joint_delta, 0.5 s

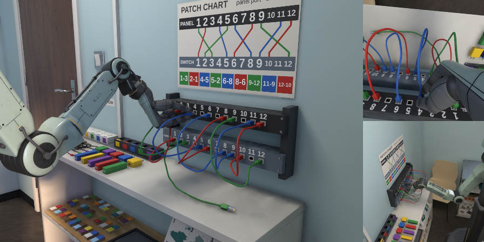R joints -88 23 103 -26 -82 -136, 251 649 223, 72 69 -8, -20 10 -97, 0, tips 18 41 150, 22 65 151, 8 54 76, -14 51 67. Torso joints 644. Base. Camera 698 -254 411, -45 87 -20, 89 45 0

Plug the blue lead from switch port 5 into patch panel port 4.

R500507489497502506500t503522493i503481494m500500500r500500500 B500500500
